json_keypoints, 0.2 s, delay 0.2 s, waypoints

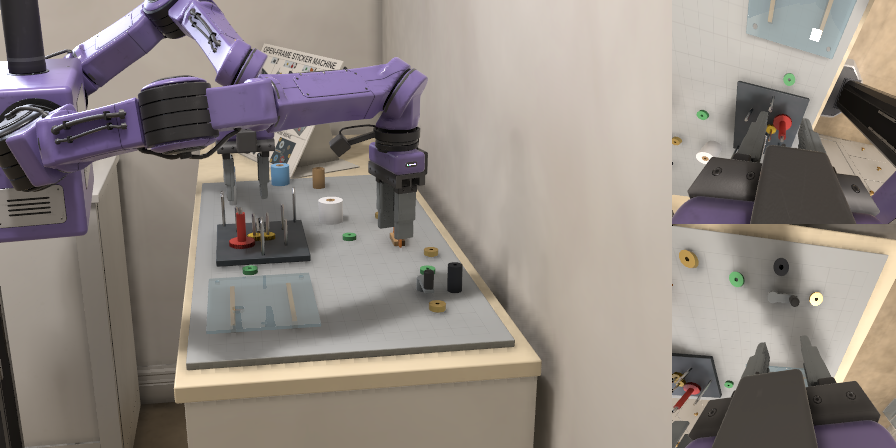R 594 -335 133, -1 1 -100, 18 -98 -1, 46. L 393 -127 145, -1 1 -100, -100 3 1, 45. Base. Camera 230 -1585 574, 20 93 -32, 98 -22 -2
{"right": {"points": [595.8, -335.6, 253.5, 588.3, -302.5, 133.7, 600.5, -367.4, 133.2]}, "left": {"points": [394.1, -127.7, 265.1, 360.5, -125.9, 145.4, 425.9, -128.2, 144.9]}, "base": [0.0, 0.0, 0.000]}

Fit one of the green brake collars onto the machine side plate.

{"right": {"points": [637.8, -390.1, 247.5, 631.7, -357.2, 127.6, 643.3, -422.1, 127.3]}, "left": {"points": [385.1, -166.1, 185.1, 351.7, -165.0, 65.3, 417.2, -167.1, 64.9]}, "base": [0.0, 0.0, 0.001]}
